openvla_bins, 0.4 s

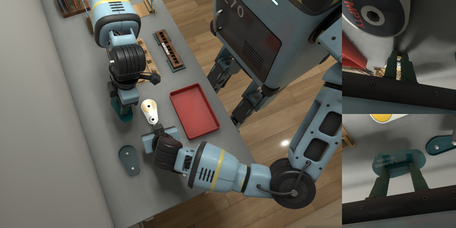R -155 -30 805, -24 49 84, 40 84 -37, 41. L -51 55 889, -20 -25 95, -95 27 -13, 9. Base. Camera 856, 0 -40 -92

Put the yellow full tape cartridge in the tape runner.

128 128 128 128 128 128 72 124 128 101 128 127 127 1 128 128 128
